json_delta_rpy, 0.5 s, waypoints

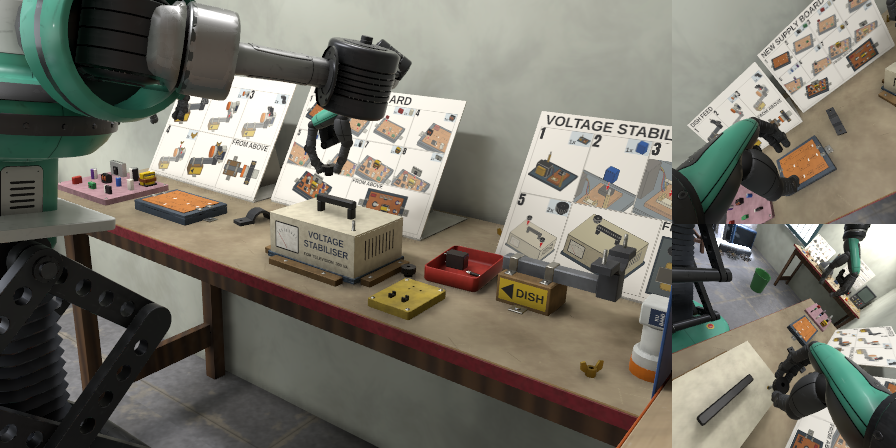R 549 -104 884, 0 0 -100, -33 94 1, 17, tips 16 30 124, 24 61 126, 6 63 125, -10 42 56, -22 42 51. L 449 244 952, -1 0 -100, -100 1 1, 43, tips 15 -18 124, 24 -76 126, 6 -76 125, -10 -40 66, -22 -39 59. Base. Camera -419 -914 1192, 73 60 -32, 64 -77 1

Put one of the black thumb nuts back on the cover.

{"right": {"position": {"x": 4.3, "y": 17.7, "z": -30.0}, "rotation": {"roll": -0.1, "pitch": -0.5, "yaw": 4.5}, "grip": 0.03, "thumb": {"thumb_x": 1.5, "thumb_y": 17.2, "thumb_z": -5.8}, "index": {"index_x": -1.8, "index_y": -10.0, "index_z": -3.1}, "middle": {"middle_x": 0.5, "middle_y": -7.6, "middle_z": -3.2}, "ring": {"ring_x": -0.5, "ring_y": -0.5, "ring_z": 0.6}, "little": {"little_x": 0.3, "little_y": 0.0, "little_z": -0.1}}, "left": {"position": {"x": 0.1, "y": 0.0, "z": 0.6}, "thumb": {"thumb_x": 0.1, "thumb_y": -0.9, "thumb_z": 0.0}, "index": {"index_x": 0.0, "index_y": 0.2, "index_z": 0.0}, "middle": {"middle_x": 0.0, "middle_y": -0.1, "middle_z": 0.0}, "ring": {"ring_x": 0.0, "ring_y": 0.4, "ring_z": -0.3}, "little": {"little_x": 0.3, "little_y": -0.2, "little_z": -0.5}}}
